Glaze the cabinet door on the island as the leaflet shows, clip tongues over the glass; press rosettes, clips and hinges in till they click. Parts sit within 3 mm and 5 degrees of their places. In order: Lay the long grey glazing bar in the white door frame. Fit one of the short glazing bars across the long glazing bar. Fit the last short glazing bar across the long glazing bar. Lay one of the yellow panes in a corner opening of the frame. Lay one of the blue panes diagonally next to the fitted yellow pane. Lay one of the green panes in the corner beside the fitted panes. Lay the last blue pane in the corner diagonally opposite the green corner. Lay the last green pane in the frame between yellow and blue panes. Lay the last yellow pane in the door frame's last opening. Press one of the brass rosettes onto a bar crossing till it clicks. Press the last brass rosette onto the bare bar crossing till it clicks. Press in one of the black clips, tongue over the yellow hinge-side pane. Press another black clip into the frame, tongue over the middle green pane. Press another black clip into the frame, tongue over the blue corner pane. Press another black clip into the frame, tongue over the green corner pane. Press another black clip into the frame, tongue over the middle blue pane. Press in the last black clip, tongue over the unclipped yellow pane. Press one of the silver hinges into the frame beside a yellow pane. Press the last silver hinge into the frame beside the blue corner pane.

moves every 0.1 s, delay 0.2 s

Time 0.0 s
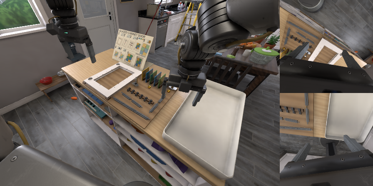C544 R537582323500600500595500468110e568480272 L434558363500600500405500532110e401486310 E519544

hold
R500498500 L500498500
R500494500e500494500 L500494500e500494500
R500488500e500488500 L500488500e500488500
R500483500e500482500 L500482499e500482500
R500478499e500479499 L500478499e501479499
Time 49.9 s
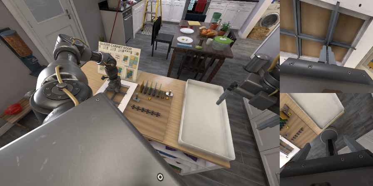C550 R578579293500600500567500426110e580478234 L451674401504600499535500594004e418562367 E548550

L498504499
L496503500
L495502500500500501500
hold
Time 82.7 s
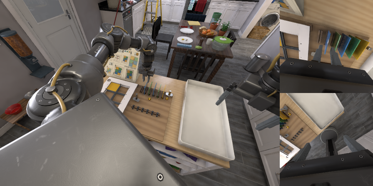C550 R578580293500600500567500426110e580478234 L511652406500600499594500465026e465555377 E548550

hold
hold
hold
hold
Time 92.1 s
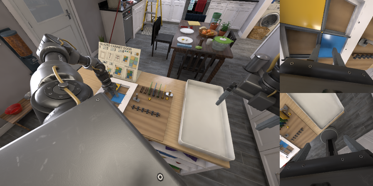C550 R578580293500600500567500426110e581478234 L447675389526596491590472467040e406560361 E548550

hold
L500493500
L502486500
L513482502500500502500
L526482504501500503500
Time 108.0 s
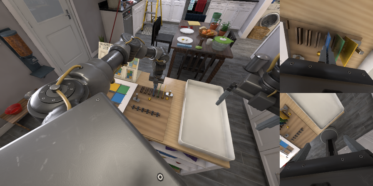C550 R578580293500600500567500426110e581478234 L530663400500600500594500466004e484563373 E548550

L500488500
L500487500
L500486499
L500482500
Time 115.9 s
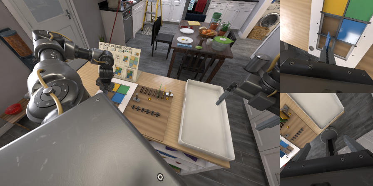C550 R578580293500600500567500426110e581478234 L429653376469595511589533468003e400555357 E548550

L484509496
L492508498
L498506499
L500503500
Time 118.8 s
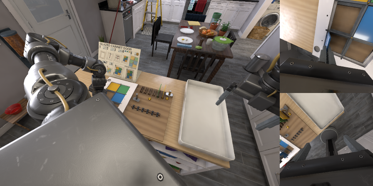C550 R578580293500600500567500426110e581478234 L419662373466593512588536468019e398556355 E548550

hold
L500499499
L503500498
L509502497500500499500
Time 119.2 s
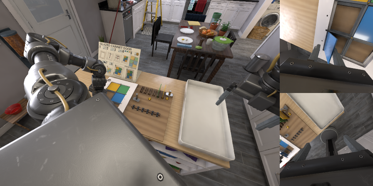C550 R578580293500600500567500426110e581478234 L419662373466593512588536468041e398556355 E548550

L514507495499500498500
L516513494499500497500
L514518495499500497500
L511520496499500497500
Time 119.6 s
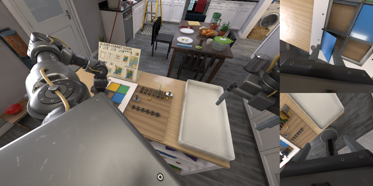C550 R578580293500600500567500426110e581478234 L424665371469594511589533468041e402557358 E548550

L508519497499500496500e508507503
L506517498e503507502
L503512498499500498500
L503505499
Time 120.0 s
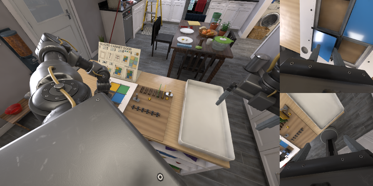C550 R578580293500600500567500426110e581478234 L428674370473596510590529468041e406560361 E548550

L504500499
L505499498
L504500498
L502500499
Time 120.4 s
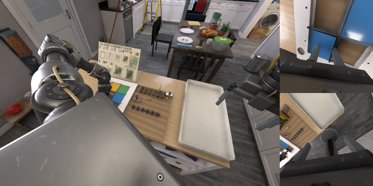C550 R578580293500600500567500426110e581478234 L429675370474596509590528467040e407561362 E548550

hold
hold
L500493500
L502486500
L513483503500500499500
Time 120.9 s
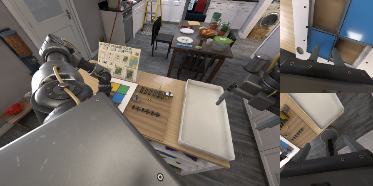C550 R578580293500600500567500426110e581478234 L429675369474596509590528467040e407560361 E548550

L526484506499500498500
L541486510499500497500
L550488512499500497500
L554489513499500497500
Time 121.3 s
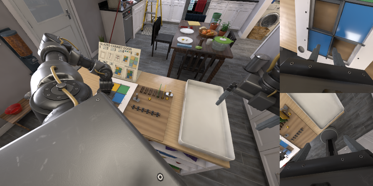C550 R578580293500600500567500426110e581478234 L440667372477597509591525467041e411560364 E548550

L555490514498500497486e539498519
L554490513498500497500
L553489513499500496500
L553490512499500496500
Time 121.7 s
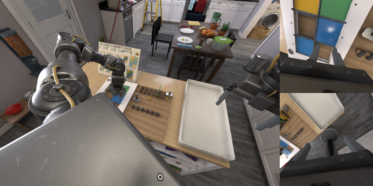C550 R578580293500600500567500426110e580478234 L459663377481598507592520467039e426560371 E548550

L553490513499500496500
L554490513499501496500
L554490513499501496500
L555490513499500496500e542495505
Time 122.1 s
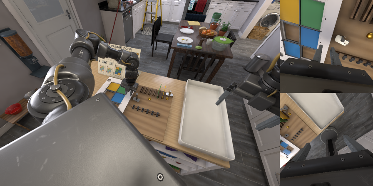C550 R578580293500600500567500426110e581478234 L485659383487599505593514466027e443560375 E548550

L553490513499500497500
L553490513499500496500
L553490513499500496500
L553490513499500496500
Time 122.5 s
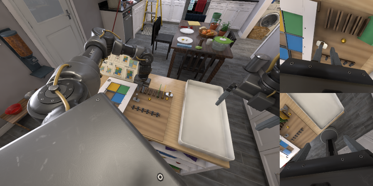C550 R578581293500600500567500426110e581478234 L505656388491600503593509466027e461559377 E548550

L551491512499500496500
L546493511499500497500
L539495510499500497500
L529500507
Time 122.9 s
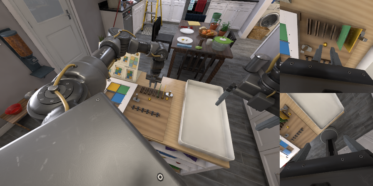C550 R578581293500600500567500426110e581478234 L530651394497600500594503466026e479558374 E548550

L520503505500500498500
L510505503
L503505501
L500504500
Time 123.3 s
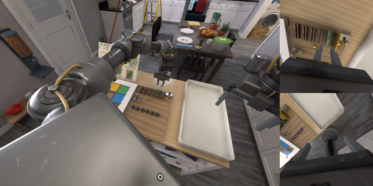C550 R578581293500600500567500426110e580478234 L539652397500600500594500466026e489560372 E548550

L499502500
hold
hold
hold
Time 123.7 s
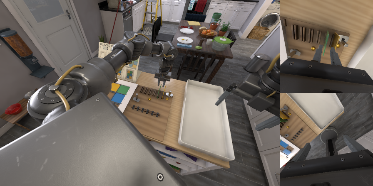C550 R578581293500600500567500426110e581478234 L539653397500600500594500466026e489561371 E548550

L499507500
L498515500
L498520500
L499519500
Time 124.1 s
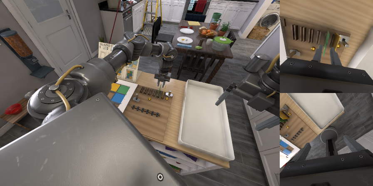C550 R578581293500600500567500426110e581478234 L538656397500600500594500466026e489563371 E548550

L500515500
L500510500
L500505499
hold
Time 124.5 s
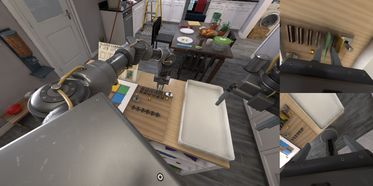C550 R578581293500600500567500426110e581478234 L538663397500600500594500466026e491567370 E548550

hold
L500500500500500500474
hold
hold
hold
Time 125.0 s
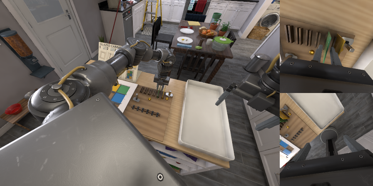C550 R578581293500600500567500426110e581478234 L538664397500600500594500466018e491567370 E548550

hold
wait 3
L500498500
L500496500
L500495500
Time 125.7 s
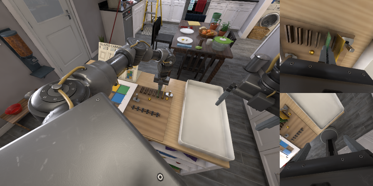C550 R578581293500600500567500426110e581478234 L538664397500600500594500466004e491567370 E548550

L500494500
L500494500
L500493499
L500493499
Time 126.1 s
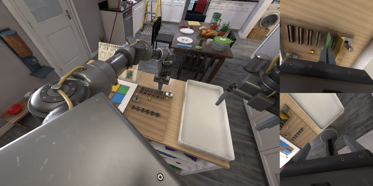C550 R578581293500600500567500426110e581478234 L538661397500600500594500466004e490566370 E548550

L500493500
L500494500
L500494500
L500495500
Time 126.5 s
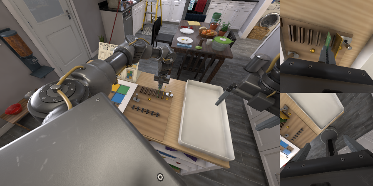C550 R578581293500600500567500426110e581478234 L538659397500600500594500466004e490564371 E548550

hold
hold
hold
L500493499
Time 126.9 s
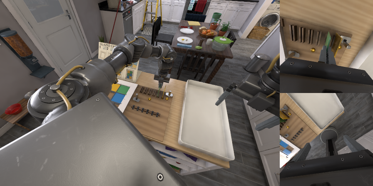C550 R578581293500600500567500426110e581478234 L538658397500600500594500466004e489563371 E548550

L499485499
L496475500e491482505
L490470500501500501500e488473506
L476471499501500503500e479472507
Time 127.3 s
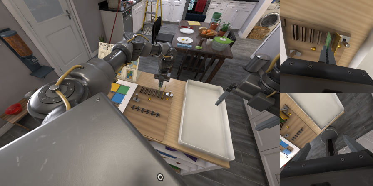C550 R578581293500600500567500426110e580478234 L538652397500600500594500466003e487559372 E548550

L461476499500500504500e469473508
L451487500500500505500e462480509
L447496500501500505500e461490506
L446504500501499505500e463497504
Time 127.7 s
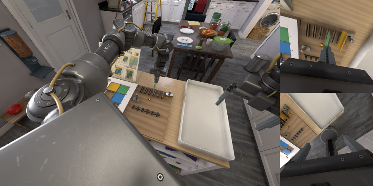C550 R578580293500600500567500426110e581478234 L520642397494600502594506466004e475548376 E548550

L447506500500499505500
L448506500501500505500
L448507499501500506500
L448506499501500505500
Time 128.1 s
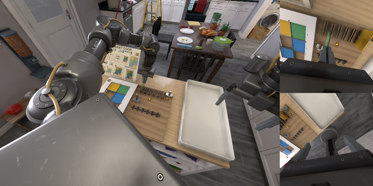C550 R578581293500600500567500426110e581478234 L501645397488599503593512466004e458548377 E548550

L447506499501500505500
L447506500501500505500
L447506500501500505500
L448506500501500505500
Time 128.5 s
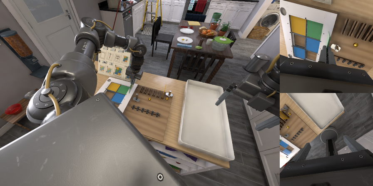C550 R578581293500600500567500426110e581478234 L478647397481598504592520467003e443549376 E548550

L449506499501500505500
L448507499501499506500
L448507499501499506500
L449507500501500505500
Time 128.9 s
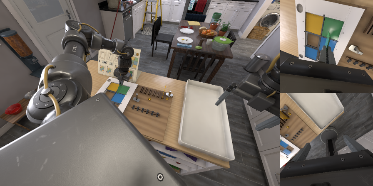C550 R578581293500600500567500426110e581478234 L456650397473596506591527467003e428552372 E548550

L450507499501500505500
L456507499501500504500
L464507500501500503500
L475508500501500503500
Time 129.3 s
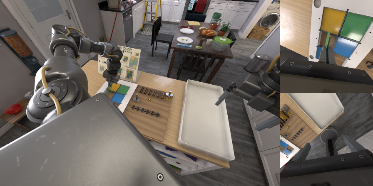C550 R578581293500600500567500426110e581478234 L435654396467594507589533468003e416554367 E548550

L485509500
L493508499
L498506500
hold
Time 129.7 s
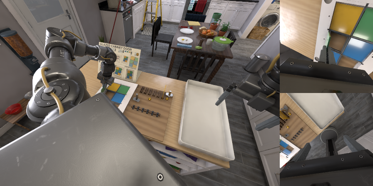C550 R578581293500600500567500426110e581478234 L427657396465593507588536468003e413555365 E548550

L500501500
hold
hold
hold
L500501499
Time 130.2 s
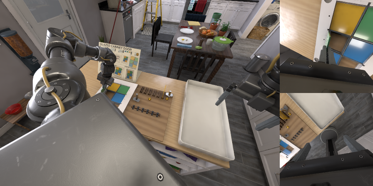C550 R578581293500600500567500426110e581478234 L427658397465593507588536468003e413555366 E548550

L500504499
L500506499
L499499500
hold
hold
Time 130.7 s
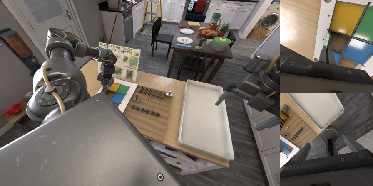C550 R578581293500600500567500426110e580478235 L427659397464593508588536468004e413556366 E548550

hold
hold
hold
hold
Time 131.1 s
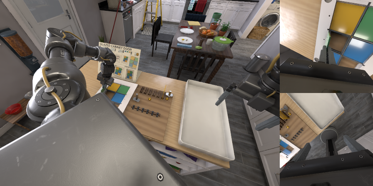C550 R578581293500600500567500426110e581478234 L427658397465593508588536468004e413555366 E548550

L499499499
hold
L499501499
L500504499
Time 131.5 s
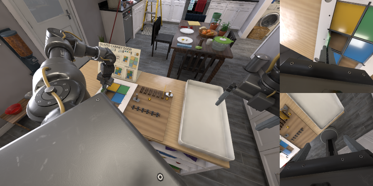C550 R578581293500600500567500426110e581478234 L427658396465593508588536468004e413555365 E548550

L500506499
L500499500
hold
hold
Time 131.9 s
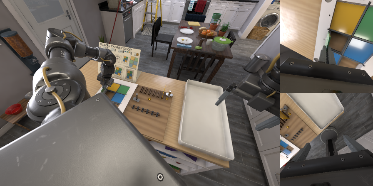C550 R578581293500600500567500426110e580478235 L427658396464593508588536468004e413556366 E548550

hold
hold
hold
hold
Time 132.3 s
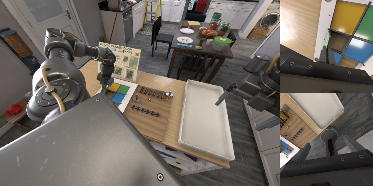C550 R578581293500600500567500426110e581478234 L427658396465593507588536468004e413555365 E548550

L500499500
L500499499
L500501499
L500503499
